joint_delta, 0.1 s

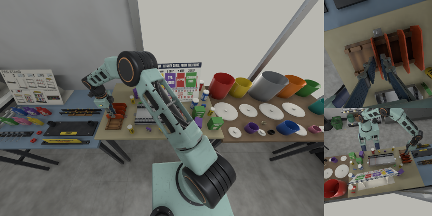R joints -33 55 24 72 -23 58 -27, 456 441 862, 0 -1 -100, 100 -6 0, 16. Torso joints 347. Base. Camera -4 130 1477, 62 -4 -78, -7 -100 0

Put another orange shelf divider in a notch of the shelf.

R500508497504497488501484
